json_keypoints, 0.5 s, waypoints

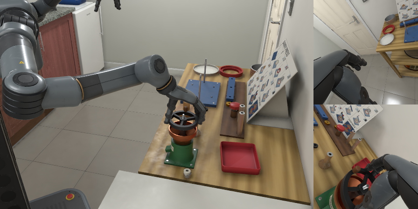R 493 -483 169, 1 -3 -100, 96 -30 2, 92, tips 16 -9 123, 28 100 125, 6 99 125, -17 93 121. L 526 302 375, 0 0 -100, -100 0 0, 96, tips 17 13 122, 29 -106 123, 6 -107 125, -18 -107 121. Camera 27 -1182 705, 40 77 -50, 88 -47 -1
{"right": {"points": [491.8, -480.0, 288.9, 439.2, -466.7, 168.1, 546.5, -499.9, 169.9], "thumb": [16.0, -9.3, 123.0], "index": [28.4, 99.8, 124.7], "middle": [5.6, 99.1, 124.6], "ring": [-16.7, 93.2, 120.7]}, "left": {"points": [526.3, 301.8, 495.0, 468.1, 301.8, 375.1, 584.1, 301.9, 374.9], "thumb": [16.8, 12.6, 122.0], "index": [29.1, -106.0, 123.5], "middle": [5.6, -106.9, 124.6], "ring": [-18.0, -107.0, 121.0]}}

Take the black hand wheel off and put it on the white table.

{"right": {"points": [464.1, -486.3, 334.4, 418.6, -475.3, 213.6, 512.1, -504.2, 215.4], "thumb": [18.0, 17.8, 127.0], "index": [27.6, 82.8, 126.8], "middle": [5.6, 88.9, 124.8], "ring": [-17.0, 92.7, 120.8]}, "left": {"points": [525.2, 302.8, 495.2, 467.1, 302.7, 375.3, 583.1, 302.8, 375.2]}}
